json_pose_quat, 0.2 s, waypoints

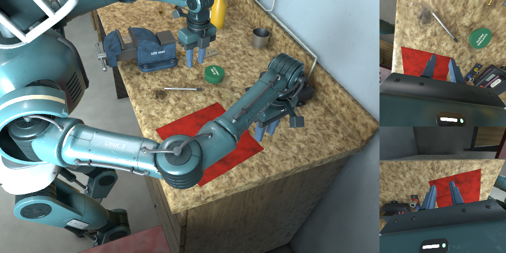R 576 -296 545, 1 0 -100, -97 -25 -1, 32. L 505 46 542, -1 0 -100, 97 25 -1, 32. Base. Camera 183 -730 1180, 25 61 -75, 94 -33 5
{"right": {"position": [0.576, -0.296, 0.545], "rotation": [0.002, -0.789, 0.614, -0.003], "gripper": 0.032}, "left": {"position": [0.505, 0.046, 0.542], "rotation": [0.003, -0.613, -0.790, 0.002], "gripper": 0.032}, "base": [0.000, 0.000, 0.000]}

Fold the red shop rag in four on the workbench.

{"right": {"position": [0.583, -0.288, 0.534]}, "left": {"position": [0.514, 0.040, 0.530]}}
